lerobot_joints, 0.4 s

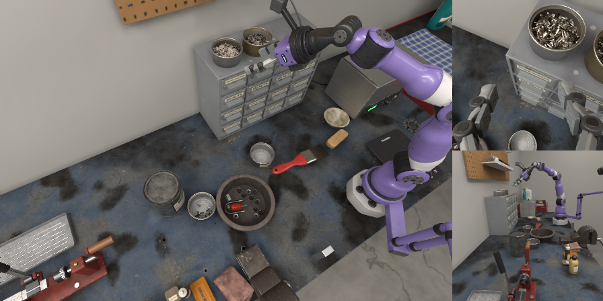R joints 1 11 66 24 52 169, 449 -81 374, 72 -26 -65, -30 -95 5, 60. Camera 404 399 748, 11 -50 -86, -97 -26 2
{"j1.pos": 1.1, "j2.pos": 10.7, "j3.pos": 66.2, "j4.pos": 24.0, "j5.pos": 52.5, "j6.pos": 169.2, "grip.pos": 73}

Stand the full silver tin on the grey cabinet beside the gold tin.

{"j1.pos": 0.9, "j2.pos": 10.5, "j3.pos": 66.4, "j4.pos": 24.3, "j5.pos": 52.8, "j6.pos": 169.0, "grip.pos": 73}
